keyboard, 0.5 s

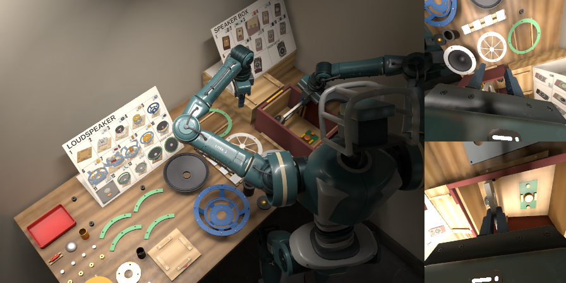R 370 1252 1112, -17 97 18, 67 24 -71, 8. L 96 1117 1005, 1 100 1, -21 0 98, 42. Base. Camera 1430, 0 81 59, 100 0 0

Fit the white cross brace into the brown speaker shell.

R> a13 f4 w13 k10 l9 x8
